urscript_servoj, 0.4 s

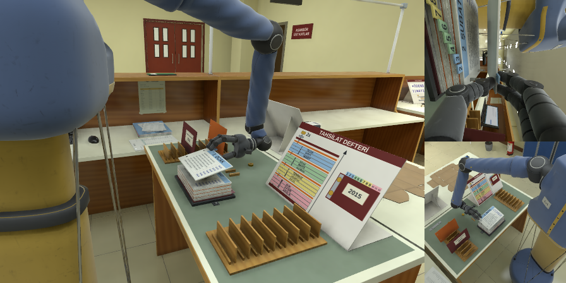R joints 70 58 -143 70 -64 101 -42, 395 -520 925, -27 96 0, 3 1 100, 0, tips 0 -10 176, 15 10 178, -15 10 178. Torso joints 922. Base. Camera -664 -379 1333, 94 -12 -33, -12 -99 3
servoj([1.2132, 1.0194, -2.4960, 1.2204, -1.1096, 1.7624, -0.7287])
rq_move(255)
set_thumb([0.000, -0.010, 0.176])
set_index([0.015, 0.010, 0.178])
set_middle([-0.015, 0.010, 0.178])
set_torso([0.922])
set_base([0.000, 0.000, 0.0000])

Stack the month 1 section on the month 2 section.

servoj([1.1492, 1.0247, -2.4261, 1.1928, -1.0468, 1.7454, -0.6699])
set_thumb([0.000, 0.012, 0.165])
set_index([0.015, -0.008, 0.169])
set_middle([-0.015, -0.011, 0.168])
set_base([0.000, 0.000, -0.0002])
